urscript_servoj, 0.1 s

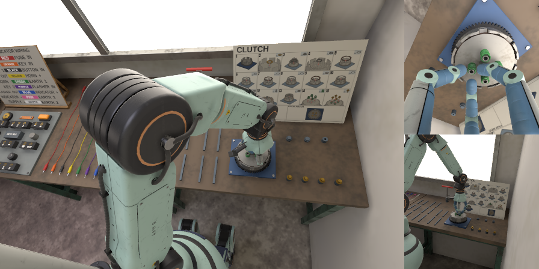R joints 32 16 119 5 35 -46, 329 -230 95, 0 -4 -100, 99 17 -1, 20, tips 0 -18 146, 16 9 147, -15 9 147. Torso joints 236. Base. Camera 21 -212 810, 45 23 -87, 15 -97 -18
servoj([0.5649, 0.2866, 2.0848, 0.0952, 0.6080, -0.8065])
rq_move(220)
set_thumb([0.000, -0.018, 0.146])
set_index([0.016, 0.009, 0.147])
set_middle([-0.015, 0.009, 0.147])
set_torso([0.236])
set_base([0.000, 0.000, 0.0000])

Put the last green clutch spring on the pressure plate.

servoj([0.6110, 0.2647, 2.0658, 0.1019, 0.6535, -0.8375])
set_index([0.015, 0.009, 0.147])
set_middle([-0.015, 0.008, 0.147])
